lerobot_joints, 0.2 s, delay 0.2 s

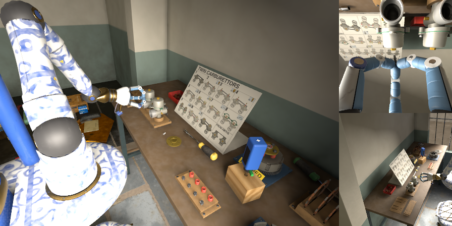R joints -97 34 -35 136 75 -51 -68, 429 283 999, 96 -1 -28, 15 86 49, 2, tips 0 -11 132, 10 6 132, -4 3 131. Torso joints 537. Base. Camera 118 -483 1410, 44 73 -52, 86 -50 2
{"j1.pos": -97.4, "j2.pos": 34.3, "j3.pos": -34.9, "j4.pos": 136.3, "j5.pos": 74.6, "j6.pos": -51.3, "j7.pos": -67.9, "grip.pos": 1, "thumb_x.pos": 0.0, "thumb_y.pos": -10.5, "thumb_z.pos": 131.8, "index_x.pos": 10.0, "index_y.pos": 5.9, "index_z.pos": 132.1, "middle_x.pos": -4.3, "middle_y.pos": 2.6, "middle_z.pos": 130.7, "t1.pos": 536.8, "forward.pos": 0.0, "left.pos": 0.0, "turn_left.pos": 0.0}

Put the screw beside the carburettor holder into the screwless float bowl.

{"j1.pos": -93.3, "j2.pos": 40.3, "j3.pos": -34.3, "j4.pos": 133.8, "j5.pos": 70.6, "j6.pos": -50.1, "j7.pos": -62.7, "grip.pos": 0, "thumb_x.pos": 0.0, "thumb_y.pos": -8.5, "thumb_z.pos": 130.4, "index_x.pos": 5.0, "index_y.pos": 1.9, "index_z.pos": 127.4, "middle_x.pos": -2.5, "middle_y.pos": 2.3, "middle_z.pos": 129.7, "t1.pos": 536.8, "forward.pos": 0.0, "left.pos": 0.1, "turn_left.pos": 0.0}
